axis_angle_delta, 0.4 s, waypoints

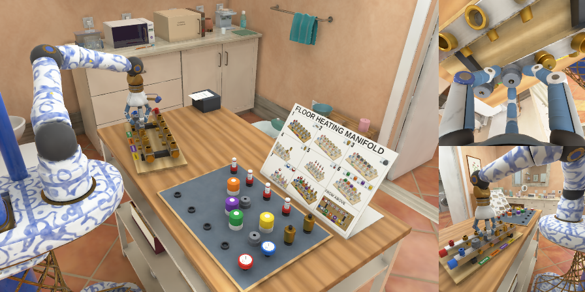R 429 342 101, -1 1 -100, -94 -34 1, 44, tips 0 -30 146, 26 15 147, -27 15 146. Base. Camera -25 -960 801, 47 71 -52, 84 -55 1

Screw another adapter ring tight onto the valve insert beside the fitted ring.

position: 0.0 0.0 0.3; rotation: 0.01 -0.01 1.00 27.6; gripper: 4.3; thumb: 0.0 0.0 0.0; index: 0.0 0.0 0.0; middle: 0.1 -0.1 0.0
base: 0.0 0.0 0.0
